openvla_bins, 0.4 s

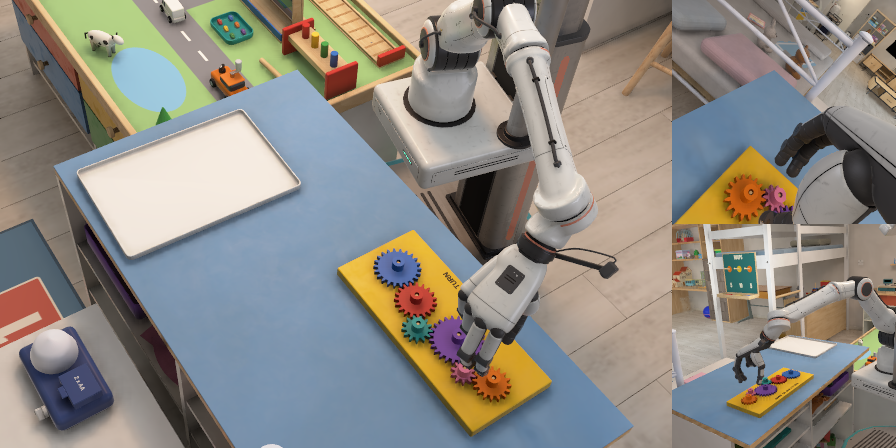R 274 216 1588, -5 66 75, -71 50 -49, 59, tips 22 28 177, 34 111 178, 9 106 177, -14 58 89, -30 56 81. Camera 1455, 5 -64 -77

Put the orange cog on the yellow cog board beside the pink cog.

96 70 136 131 119 117 136 128 127 128 128 124 128 128 129 128 128 128 130 128 128 129
